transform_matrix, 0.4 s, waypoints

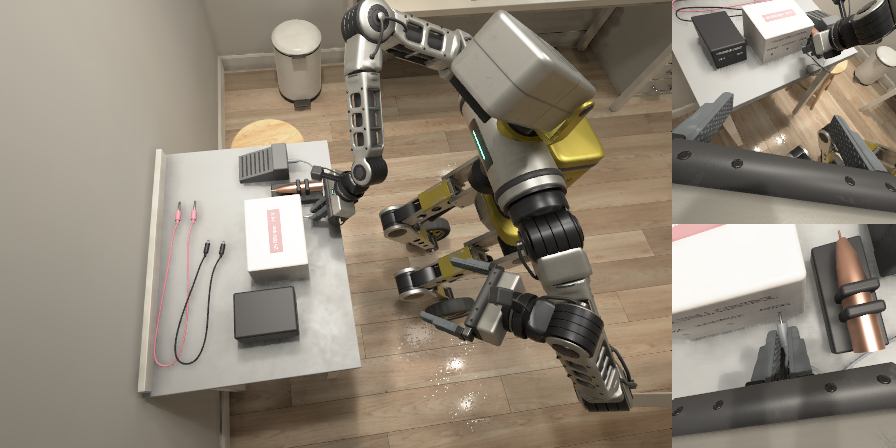R 463 2 49, 56 -2 -83, -4 -100 -1, 11. L 271 284 239, 57 -55 -61, -68 -73 2, 110. Base. Camera 513 424 903, -10 -41 -91, -98 17 3
right matrix: 0.827 -0.039 0.561 0.463 -0.036 -0.999 -0.017 0.002 0.561 -0.006 -0.828 0.049; gripper: 0.011
left matrix: 0.459 -0.684 0.567 0.271 -0.407 -0.729 -0.550 0.284 0.790 0.021 -0.613 0.239; gripper: 0.110
base: 0.000 0.000 0.000

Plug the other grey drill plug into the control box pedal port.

right matrix: 0.825 -0.040 0.564 0.463 -0.037 -0.999 -0.017 0.002 0.564 -0.007 -0.826 0.051; gripper: 0.000
left matrix: 0.459 -0.684 0.567 0.271 -0.407 -0.729 -0.550 0.284 0.789 0.022 -0.613 0.239
